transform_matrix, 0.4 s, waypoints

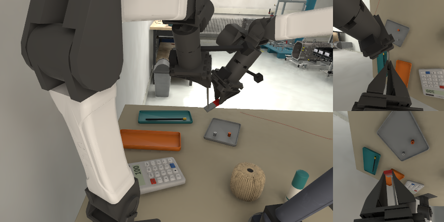R 406 -40 132, 20 41 -89, -85 -38 -36, 19. L 329 38 218, 47 -29 -84, -78 30 -54, 5. Camera -204 250 425, 87 -16 -47, -16 -99 3
right matrix: 0.488 -0.850 0.198 0.406 -0.829 -0.380 0.410 -0.040 -0.273 -0.365 -0.890 0.132; gripper: 0.019
left matrix: -0.412 -0.783 0.467 0.329 -0.907 0.305 -0.289 0.038 0.084 -0.543 -0.835 0.218; gripper: 0.005

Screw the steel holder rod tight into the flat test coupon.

right matrix: 0.490 -0.849 0.198 0.406 -0.828 -0.382 0.410 -0.040 -0.272 -0.365 -0.890 0.132; gripper: 0.009
left matrix: -0.855 -0.234 0.463 0.328 -0.392 0.875 -0.284 0.039 -0.339 -0.424 -0.840 0.217; gripper: 0.000
